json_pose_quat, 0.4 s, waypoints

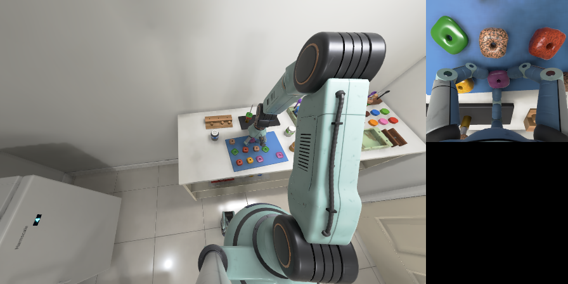R 453 -16 7, 1 1 -100, 37 93 1, 37, tips 0 -25 133, 24 14 132, -23 13 133. Base. Camera 34 211 731, 49 0 -87, 1 -100 0
{"arm": {"position": [0.453, -0.016, 0.007], "rotation": [0.002, 0.191, 0.982, 0.004], "gripper": 0.037, "thumb": [0.000, -0.025, 0.133], "index": [0.024, 0.014, 0.132], "middle": [-0.023, 0.013, 0.133]}, "base": [0.000, 0.000, 0.000]}

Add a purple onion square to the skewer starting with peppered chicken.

{"arm": {"position": [0.453, -0.016, 0.006], "rotation": [0.002, 0.191, 0.982, 0.003], "gripper": 0.020, "thumb": [0.000, -0.023, 0.131], "index": [0.019, 0.011, 0.130], "middle": [-0.018, 0.010, 0.130]}}
